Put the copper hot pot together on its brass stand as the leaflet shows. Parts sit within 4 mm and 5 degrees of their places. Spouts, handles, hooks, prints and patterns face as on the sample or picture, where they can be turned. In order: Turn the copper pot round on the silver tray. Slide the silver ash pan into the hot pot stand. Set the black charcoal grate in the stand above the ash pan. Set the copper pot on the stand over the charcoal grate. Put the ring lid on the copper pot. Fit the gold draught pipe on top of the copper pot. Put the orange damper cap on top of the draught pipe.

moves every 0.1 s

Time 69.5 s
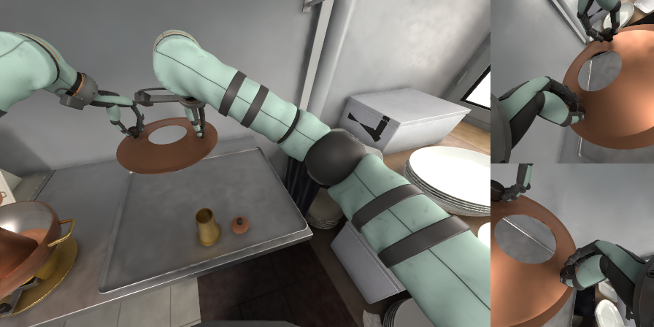C543 R471561348500600501491499600015t512525605i520553605m505553605e539548304 L427562349500600500450500413015t512475605i520449605m505448606e379543270 E500537

hold
hold
hold
B499503503
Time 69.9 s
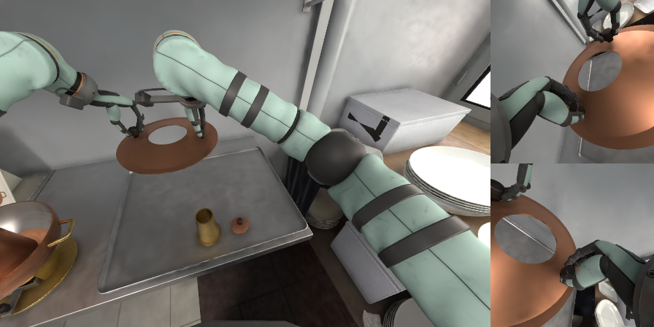C543 R471561348500600501491499600015t512525605i520553605m505553605e539548303 L427562348500600500450500413015t512475605i520449605m505448606e378543270 E500537

B495511511
B490523523
B486535535
B482545545
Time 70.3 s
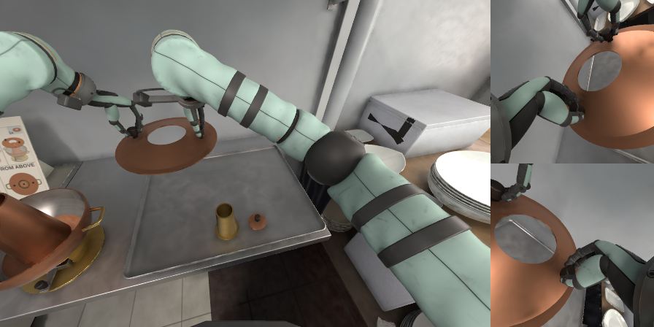C543 R470561347500600500491500600015t512525605i520553605m505553605e540548303 L426561348500600500450500413015t512475605i520449605m505448606e379542272 E500537

B478551552
B476555555
B475556556
B476553554
